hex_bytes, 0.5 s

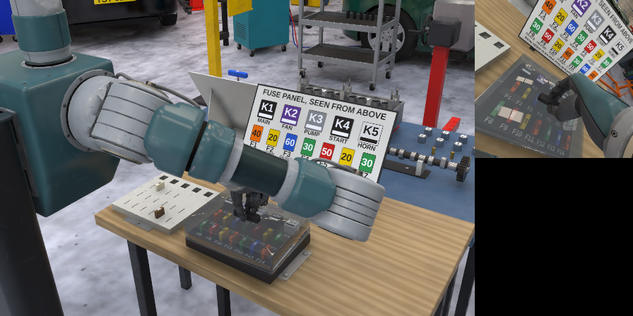R -5 663 971, -2 100 1, 58 0 81, 10, tips 14 35 124, 23 60 125, 7 61 125, -10 43 55, -22 42 51. Base. Camera 1610, -2 47 88, 100 4 0

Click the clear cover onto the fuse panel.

7FE7FD80F800800800D027D86878928178D683F80E8BD84F800800800800800800800800800
